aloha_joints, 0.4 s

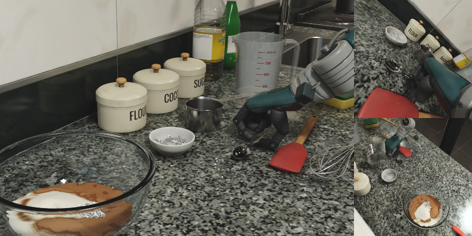R joints 67 95 -101 116 20 -57 103, 408 -502 -1, 11 -12 -99, 67 -72 16, 5, tips 18 32 107, 18 62 108, 7 44 74, -10 40 66, -21 39 59. Torso joints 746. Camera 747 263 391, -21 -90 -38, -98 22 2
[1.174, 1.657, -1.770, 2.021, 0.347, -0.988, 1.805, 0.05, 0.018, 0.032, 0.107, 0.018, 0.062, 0.108, 0.007, 0.044, 0.074, -0.010, 0.040, 0.066, -0.021, 0.039, 0.059, 0.746]

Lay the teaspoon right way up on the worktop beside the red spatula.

[1.166, 1.661, -1.782, 2.036, 0.297, -0.989, 1.843, 0.00, 0.018, 0.037, 0.107, 0.019, 0.053, 0.108, 0.007, 0.044, 0.073, -0.010, 0.040, 0.066, -0.021, 0.039, 0.059, 0.746]
